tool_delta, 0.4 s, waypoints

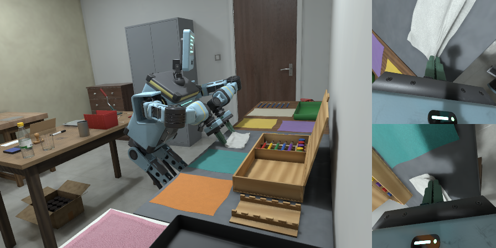R 169 471 1355, 49 84 -24, -63 53 57, 2. L 253 471 1554, 49 83 -25, -83 53 15, 2. Base. Camera 495, -2 25 97, 100 9 0

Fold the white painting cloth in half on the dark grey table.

R500501500500500500520 L500500501500500500520 B500500500
